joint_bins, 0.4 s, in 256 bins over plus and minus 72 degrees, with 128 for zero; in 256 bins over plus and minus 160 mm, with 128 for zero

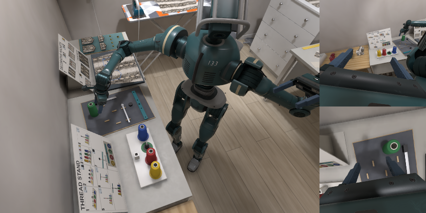R joints 39 63 -42 99 -126 81 53, 502 -413 161, 31 -15 -94, -44 -90 0, 74. L joints 138 127 -60 125 -40 94 -32, 172 386 550, 78 -54 -33, -63 -68 -38, 110. Torso joints 497. Base. Camera 830 314 1080, -48 -38 -79, -63 77 1

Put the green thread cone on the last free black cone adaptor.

121 137 132 120 131 120 133 172 128 128 128 128 128 128 128 255 128 128 128 128
